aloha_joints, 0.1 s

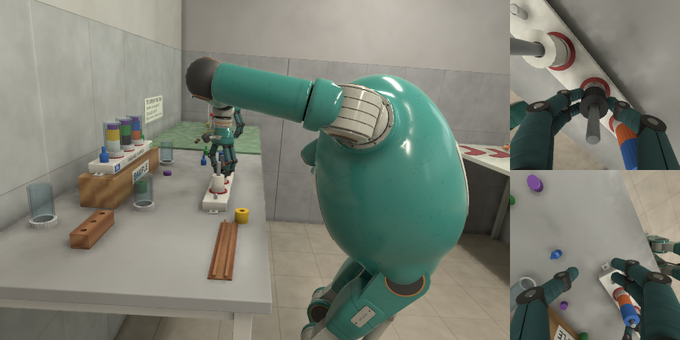R joints 95 69 -60 88 -87 98 51, 545 -282 153, 0 0 -100, -99 17 0, 47, tips 0 -33 145, 12 31 147, -12 31 147. L joints 116 33 -89 90 -80 77 55, 465 -33 73, -1 0 -100, 91 -42 0, 30, tips 0 24 145, 12 -23 147, -12 -23 146. Torso joints 433. Base. Camera 43 936 386, 29 -92 -28, -95 -32 7
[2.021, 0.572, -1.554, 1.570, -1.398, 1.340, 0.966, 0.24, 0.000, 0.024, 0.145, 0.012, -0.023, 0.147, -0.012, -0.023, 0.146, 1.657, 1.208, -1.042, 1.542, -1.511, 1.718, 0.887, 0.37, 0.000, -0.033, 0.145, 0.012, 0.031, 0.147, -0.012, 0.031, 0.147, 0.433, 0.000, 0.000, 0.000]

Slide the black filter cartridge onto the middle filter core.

[2.025, 0.574, -1.551, 1.571, -1.394, 1.345, 0.966, 0.26, 0.000, 0.025, 0.145, 0.012, -0.025, 0.147, -0.012, -0.026, 0.146, 1.657, 1.208, -1.042, 1.543, -1.511, 1.718, 0.887, 0.37, 0.000, -0.032, 0.146, 0.012, 0.031, 0.147, -0.012, 0.031, 0.147, 0.433, 0.000, 0.000, 0.000]
